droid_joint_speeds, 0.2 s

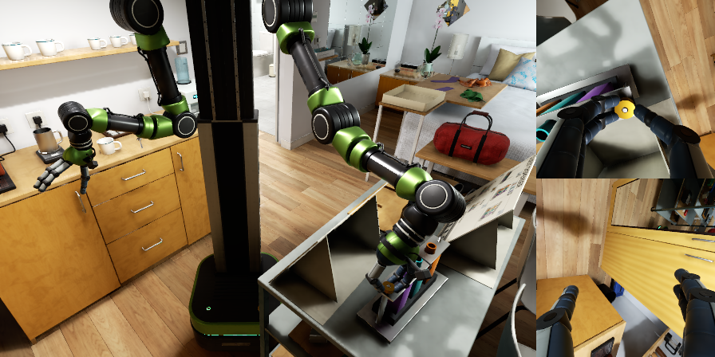R joints 47 -18 132 -12 -112 -21, 301 -482 198, 45 -45 -77, 74 -29 61, 126, tips 0 -75 146, 12 74 147, -12 74 147. L joints 27 41 48 38 -97 80, 650 435 153, -1 3 -100, 25 -97 -3, 17, tips 0 19 144, 12 -16 146, -12 -15 146. Torso joints 813. Base. Camera 1130 156 744, -85 1 -53, 1 100 0

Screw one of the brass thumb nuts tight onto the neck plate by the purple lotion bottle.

[0.00, 0.00, 0.00, 0.00, 0.00, 0.00, 0.00, 0.000, 0.000, 0.000, 0.000, 0.000, 0.000, 0.000, 0.000, 0.000, -0.03, 0.25, -0.48, -0.21, -0.19, -0.69, 0.99, 0.000, 0.010, 0.003, 0.000, -0.005, 0.001, 0.000, 0.000, 0.000, -0.001, 0.000, 0.000, 0.00]
